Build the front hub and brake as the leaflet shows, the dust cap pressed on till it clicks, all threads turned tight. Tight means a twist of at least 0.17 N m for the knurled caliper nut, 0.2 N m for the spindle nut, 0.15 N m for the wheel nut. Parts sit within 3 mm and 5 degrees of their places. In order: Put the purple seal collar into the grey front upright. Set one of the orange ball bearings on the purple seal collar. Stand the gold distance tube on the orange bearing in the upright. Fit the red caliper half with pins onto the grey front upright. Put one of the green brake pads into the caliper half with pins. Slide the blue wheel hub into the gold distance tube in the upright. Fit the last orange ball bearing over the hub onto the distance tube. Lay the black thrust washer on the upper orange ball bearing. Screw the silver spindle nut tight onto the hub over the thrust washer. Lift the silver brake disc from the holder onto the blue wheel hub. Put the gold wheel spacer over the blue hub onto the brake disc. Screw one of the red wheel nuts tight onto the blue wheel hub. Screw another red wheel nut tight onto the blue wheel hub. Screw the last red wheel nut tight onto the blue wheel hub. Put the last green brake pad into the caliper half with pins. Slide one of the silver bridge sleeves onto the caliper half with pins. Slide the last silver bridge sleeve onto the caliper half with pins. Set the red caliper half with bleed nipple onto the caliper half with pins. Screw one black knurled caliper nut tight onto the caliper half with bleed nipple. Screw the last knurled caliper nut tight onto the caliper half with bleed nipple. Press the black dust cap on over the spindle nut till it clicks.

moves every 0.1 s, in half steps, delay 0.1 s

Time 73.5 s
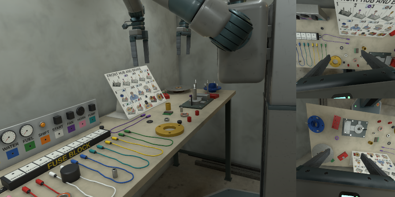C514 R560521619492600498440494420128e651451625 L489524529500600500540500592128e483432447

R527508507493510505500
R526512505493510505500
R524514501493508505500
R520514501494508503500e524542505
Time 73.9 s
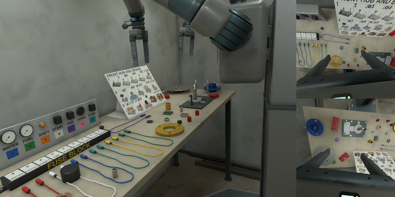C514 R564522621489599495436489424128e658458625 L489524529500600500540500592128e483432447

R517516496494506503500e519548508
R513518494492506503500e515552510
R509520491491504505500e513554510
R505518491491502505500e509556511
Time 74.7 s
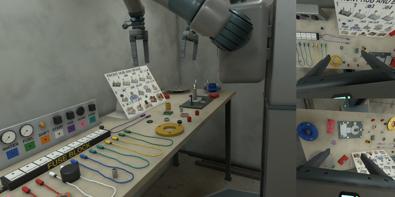C514 R568530620483597485432477431128e664475628 L489524529500600500540500592128e483432447

R486516480494496503500e480552518
R485514478494496503500e478550517
R481512477496494501500e475546519
R479510477496494501500e471538519
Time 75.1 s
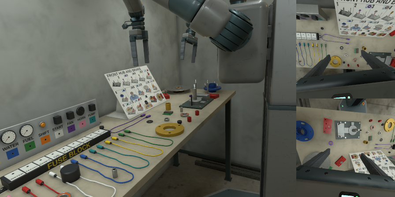C514 R566533617481596481433473430128e662484630 L489524529500600500540500592128e483432447

R477508477496492501500e465534520
R475506477498492502500e463530520
R475502475500492500500e459528519
R475500475500492500500
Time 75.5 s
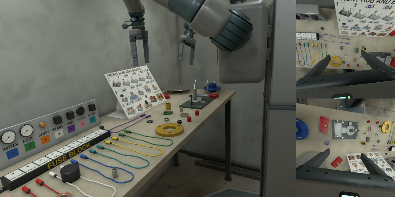C514 R561535613481596477437471428128e657490633 L489524529500600500540500592128e483432447

R475498475500490500500
R475498475500490500500e458514517
R477496473500492498500e458504515 Le499500506
R479494473502492496500e456500513
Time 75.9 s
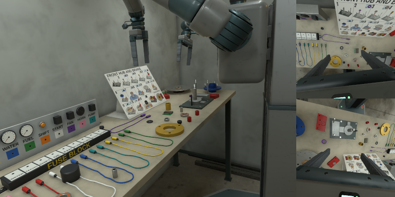C514 R557535609483596476441471425128e650494636 L489524529500600500540500592128e483432447

R479492473502492496500e454496512
R479488473504490497500e452490514 Le501502504
R483488478505492495500e456488511
R486488480505492495500e459486509
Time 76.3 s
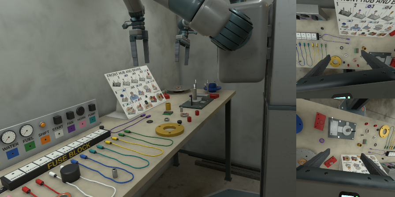C514 R553535605486596477444473422128e642493638 L489524529500600500540500592128e484431447

R488486482507492495500e459478507
R488486484507494495500e465478508
R490486487508494497500e467474504
R491486489509496495500e469474504
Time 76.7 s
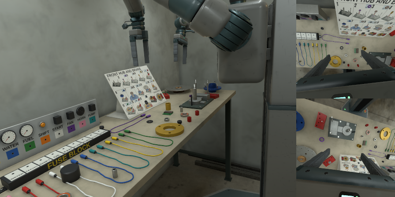C514 R551533603490597480447478418128e636490640 L489524529500600500540500592128e484431447

R495484489509496495500e471472502
R497482492509496495500e475474503
R497484494508496497500e476470499
R497484496508496497500e478472499
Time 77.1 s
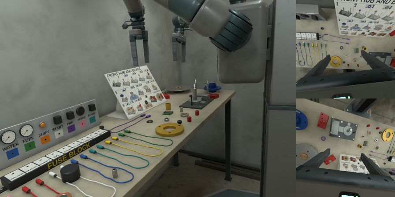C514 R549530601493599485449483416128e631485640 L489524529500600500540500592128e484431447

R499484496509498495500e482470500
R500484498509498495500e482474500
R500484498509498495500e482470498
R502484498508498497500e486472496
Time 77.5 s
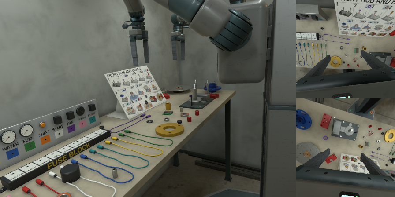C514 R549528601496599490450489414128e628480640 L489524529500600500540500592128e484431447

R502484500508500497500e488474497
R502486500506500497500e488476497
R502488500506500497500e490482499
R502488500506500499500e492482497
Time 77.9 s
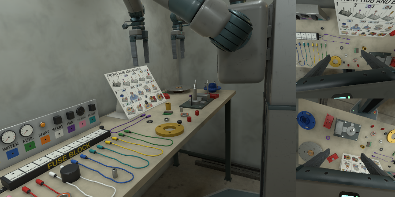C514 R549526601498600495450494413128e626475639 L489524529500600500540500592128e484431447

R504490501506500499500e494484497
R504490501504500499500e495482495
R502492498504500499500
R502492498
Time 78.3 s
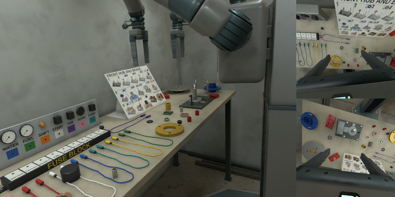C514 R549524602499600498450498413128e625472639 L489524529500600500540500592128e484431447

hold
R502494498502500498500
hold
hold
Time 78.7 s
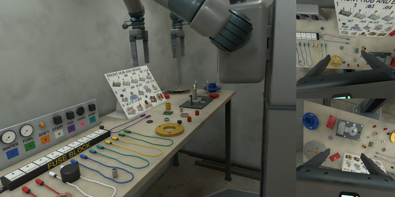C514 R549523602500600499450499413128e625471638 L489524529500600500540500592128e484431447

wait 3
R502496496
R503496494
hold
hold
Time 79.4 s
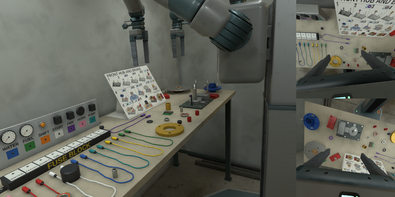C514 R549523602500600500450500413128e624470638 L489524529500600500540500592128e484431447

hold
B499499498
B491494489
B478485474
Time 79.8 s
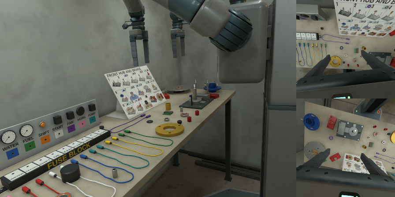C514 R550523602500600500450500413128e625470638 L489524529500600500540500592128e484431448

B466477460
B459473453
B460473453
B468478461
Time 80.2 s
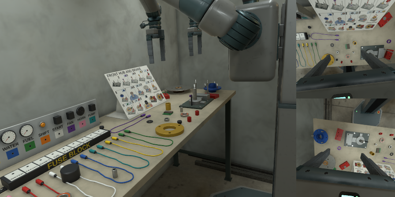C514 R579523610501600500441500419128e658471638 L511524543500600500550500587128e497431463

B481487476
hold
hold
hold
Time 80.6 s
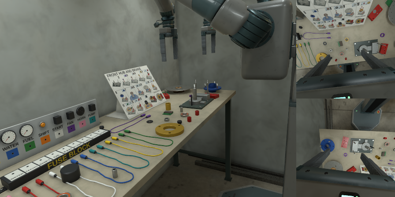C514 R601523613500600500435500424128e680470636 L528524553500600500556500583128e508432473

hold
hold
hold
hold
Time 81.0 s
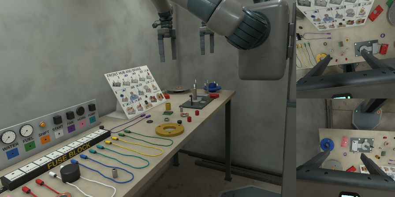C514 R600523614500600500435500424128e681471635 L527524553500600500556500583128e507431474

hold
hold
hold
hold
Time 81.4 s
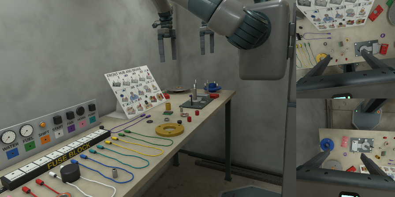C514 R600523613501600500435500424128e680470636 L527524553500600500556500583128e508432473

hold
R491514505500500500460 L492498481
R476532511500500500460 L481500461
R459558523500500500460 L466500435
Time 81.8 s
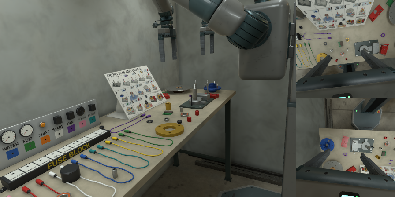C514 R600524614500600500435500424111e680471636 L527524551500600500556500583128e507431473

R448576532502500500461 L456498418e470500422
R441592539 L450496403e470500405
R438598543 L447496394e471502396
R436604544 L446498388e472508390
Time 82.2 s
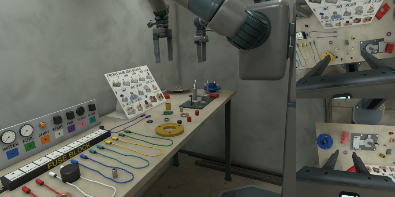C514 R590539620501600500435500424056e674473638 L519524537500600500556500583128e503431459

R438606543 L444498388e474514388
R443610537 L444500388e476518386
R451616534 L444500388e480522387
R460620527 L444498388e486526385
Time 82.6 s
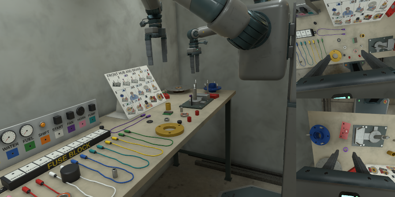C514 R579558628501600500435501424056e663477640 L509524518500600501556499583128e498433438

R471624521 L444498388e491530384
R480622514 L444498388e496536385
R487614506 L446498388
R494594503e471536502 L449500395e494560392
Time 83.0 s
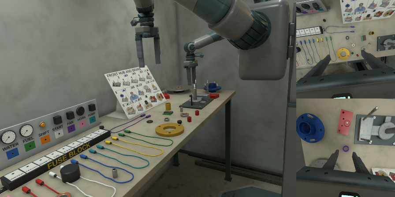C514 R574580632501600500435501424056e655485642 L499524498500600501556499583128e497438417

R496568499e478526501 L452498403e496560405
R498538500e486514500 L461500423e499550427
Re494506501 L471498442
R502502500 L486498468
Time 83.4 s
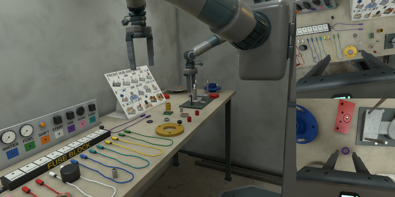C514 R573592632501600500435501424056e651490642 L491524482500600501556499583128e497448398

R502498500500500502500
hold
hold
R502498498
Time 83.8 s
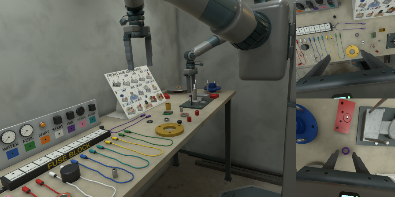C514 R573592632500600500435500424056e651490642 L490524479500600500556500583128e497450394

hold
hold
L502498496
L502496496
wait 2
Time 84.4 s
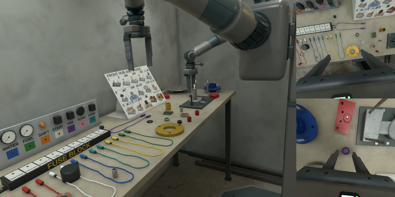C514 R573592632500600500435500424056e651490642 L490524479500600500556500583128e497450394

hold
R500516498
R500532498
R502544498
R502540498
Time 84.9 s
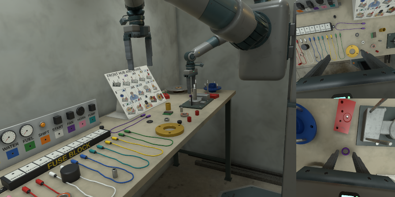C514 R573594632500600500435500424056e650492642 L490524479500600500556500583128e497450394

R502528498
hold
hold
hold
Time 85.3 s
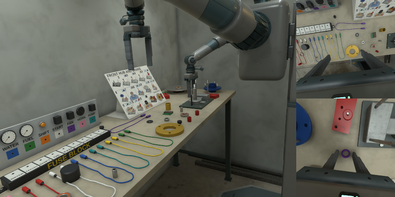C514 R573600632500600500435500424056e649494642 L490524479500600500556500583128e497450394

hold
hold
R500498500
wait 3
R500498498500500500460
R500498498500500500460
R500498500500500500460
